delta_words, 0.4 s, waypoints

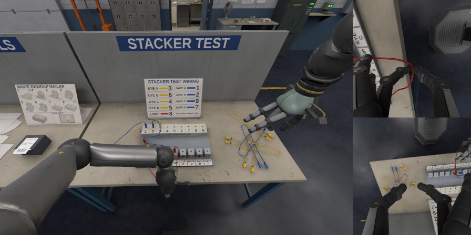R 345 356 307, 0 100 0, -100 0 0, 23, tips 0 -21 145, 23 103 129, 0 19 146, -23 103 129. L -36 742 242, 2 99 17, -16 17 -97, 2, tips 0 12 145, 23 -87 140, 0 -7 147, -23 -89 140. Base. Head 0 45. Camera 792, 0 71 70, 100 0 0

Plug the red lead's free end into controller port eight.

R right 0 tipaway 0 open 1t500500499i500500500m500500500r500500500 L left 4 down 8 away 4 open 22t500510500i500485490m500488500r500486489 B500500500
